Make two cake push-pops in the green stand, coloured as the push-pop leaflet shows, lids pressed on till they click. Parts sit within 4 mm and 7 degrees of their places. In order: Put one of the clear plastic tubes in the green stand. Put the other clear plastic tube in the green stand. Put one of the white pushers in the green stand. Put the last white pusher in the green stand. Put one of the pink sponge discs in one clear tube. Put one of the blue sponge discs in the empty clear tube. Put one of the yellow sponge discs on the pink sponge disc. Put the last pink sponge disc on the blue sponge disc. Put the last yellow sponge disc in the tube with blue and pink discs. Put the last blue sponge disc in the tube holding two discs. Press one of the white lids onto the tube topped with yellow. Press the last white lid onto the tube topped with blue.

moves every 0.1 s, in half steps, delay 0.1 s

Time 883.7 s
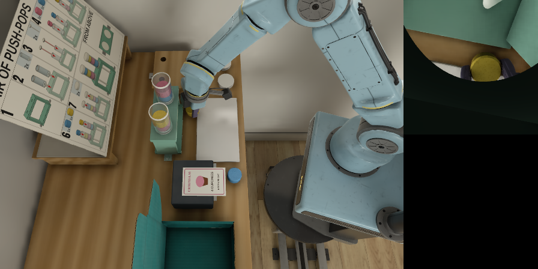C566 R488701349488598487463508593039e546588350

hold
hold
R500500500500500500509
hold
hold
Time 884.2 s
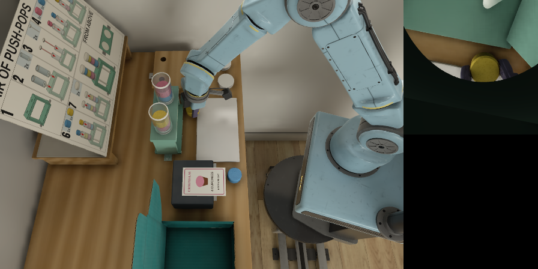C566 R488701349488598487463508593038e546588350

R500500500500500500508
hold
hold
R500484500
R501466498
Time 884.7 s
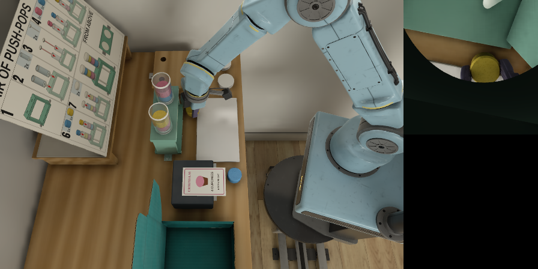C566 R488700349488598487463508593038e546587350

R503448500
R504438501500500503500
R513420503
R520408503499500504500
R520402503499500507500
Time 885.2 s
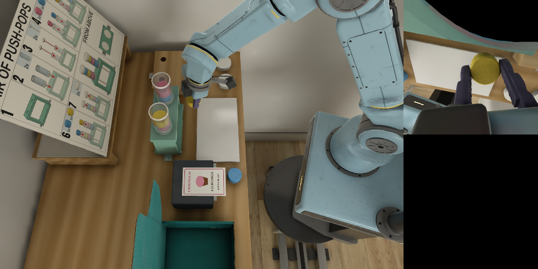C566 R491681350485598487463507593038e559577346

R514400501499500507500
R501400498501500508500
R487400494500500510500
R463410489500500513500
R443420486500500516500
